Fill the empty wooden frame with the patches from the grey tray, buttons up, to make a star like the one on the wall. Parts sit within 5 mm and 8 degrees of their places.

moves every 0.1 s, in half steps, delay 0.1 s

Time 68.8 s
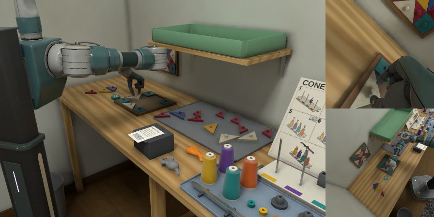C523 R459635617503600500572498570012t515528624i515566626m506543572r490540564l478540557e487569534

R559462424500508502500m500500502r500500502l500500502e559478422
R573478404500510502500e563484401
R581494394500510502500l501500501e558490392
R582500392500512502500
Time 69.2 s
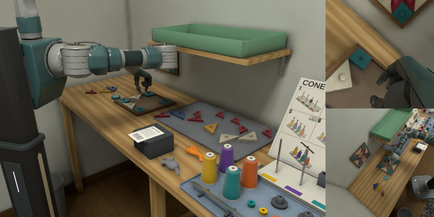C523 R471629601501600500576499565012t515528624i515566626m507543574r490540566l478540559e497565520

R585502394500512502500l501499501
R584500392498512500500
R584500392498510500500
R582500392498510500500
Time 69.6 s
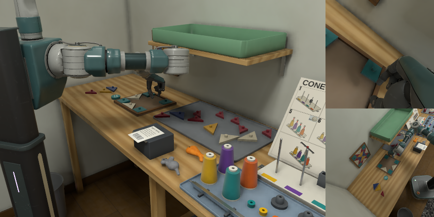C523 R488629580500600500581500559012t515528624i515566626m507543574r490540566l479539560e506563495

R584502392500512498500
R582500392500512498500
R582502392500512500500
R583500394500512500500
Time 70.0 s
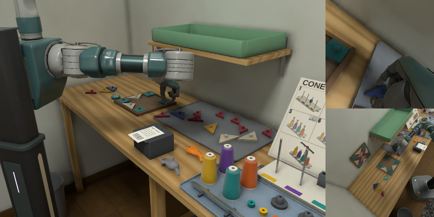C523 R504629561500600500585500553012t515528624i515566626m507543574r490540566l479539560e507561469

R584500392498512500500
R584500392498512500500
R584500392500512500500e463490410
R582500392500510498500e462496423
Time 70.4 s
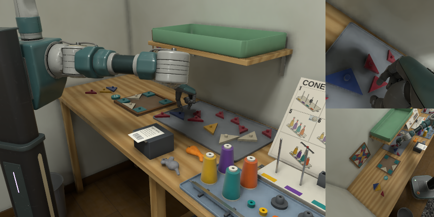C523 R523629537500600500589500545012t515528624i515566626m507543574r490540566l479539560e501556446

R584500392500510498500e461496431
R582500392500512500500
R582504392500512500500
R581506396500512500500
